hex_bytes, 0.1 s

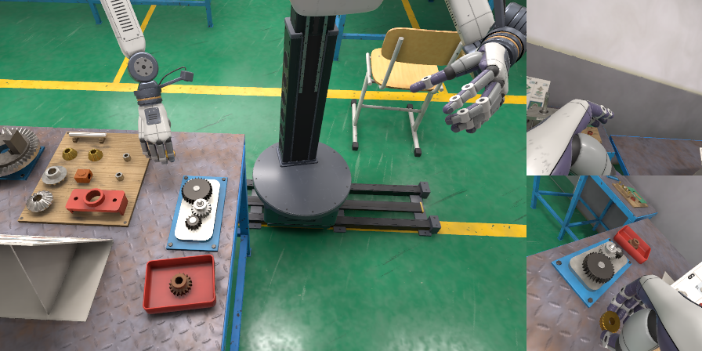R -250 712 648, 0 100 0, 24 0 -97, 24, tips 15 28 124, 20 67 126, 3 65 126, -12 60 121, -28 61 109. L 267 363 446, -87 44 -23, -6 36 93, 96, tips 15 12 123, 21 -106 124, 4 -106 125, -13 -107 122, -28 -104 102. Base. Camera 1547, 0 78 63, 100 0 0

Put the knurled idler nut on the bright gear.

8278737A87FD80D6ABE86800800800800800800800800800800800800800800800800800800800800800000800800800800800800800800800800800800800800800800800800
